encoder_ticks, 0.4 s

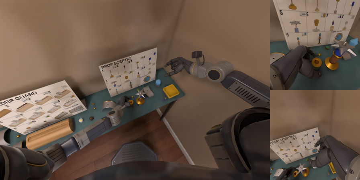R joints 88 79 -100 113 79 -30 55, 483 -234 1135, 18 69 -70, 97 -26 0, 35, tips 15 13 125, 15 81 126, 6 44 74, -10 40 66, -21 39 60. L joints 56 23 -116 78 -31 -31 123, 455 -17 838, 21 -63 -75, -95 -32 0, 40, tips 15 -9 125, 15 -84 125, 6 -44 74, -10 -40 66, -21 -39 60. Torso joints 725. Base. Camera 102 -10 1572, 53 -6 -85, -12 -99 0
3049,2945,913,3331,2949,1708,2677,35,15,13,125,15,81,126,6,44,74,-10,40,66,-21,39,60,2691,2305,728,2940,1700,1691,3449,40,15,-9,125,15,-84,125,6,-44,74,-10,-40,66,-21,-39,60,725,0,0,2048

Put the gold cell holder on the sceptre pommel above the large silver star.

3049,2944,912,3331,2949,1708,2677,35,15,13,125,15,82,126,6,44,75,-10,40,66,-21,40,59,2692,2303,729,2938,1695,1691,3450,34,15,-13,125,16,-79,125,6,-44,74,-10,-41,66,-21,-39,59,725,0,0,2048
